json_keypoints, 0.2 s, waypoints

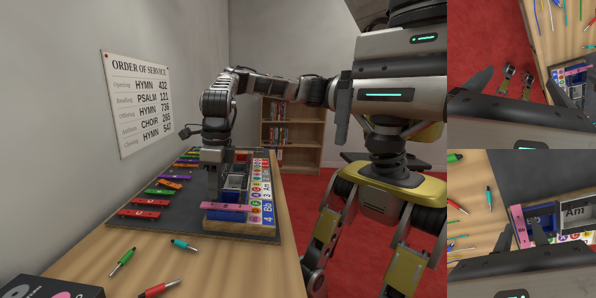R 511 -172 111, 4 -3 -100, -68 -73 0, 38. L 436 140 285, 0 0 -100, 26 -97 0, 110. Base. Camera 732 220 351, -51 -81 -29, -84 54 -3
{"right": {"points": [506.1, -168.0, 230.4, 530.4, -150.9, 110.6, 490.8, -193.0, 110.5]}, "left": {"points": [435.9, 140.2, 404.6, 452.2, 77.5, 284.4, 419.0, 203.2, 284.7]}, "base": [0.0, 0.0, 0.000]}

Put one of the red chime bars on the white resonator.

{"right": {"points": [528.9, -203.4, 225.6, 558.6, -192.1, 106.4, 519.0, -234.2, 106.5]}, "left": {"points": [436.2, 139.8, 404.4, 452.5, 77.2, 284.3, 419.2, 202.9, 284.6]}, "base": [-0.1, 0.0, 0.000]}
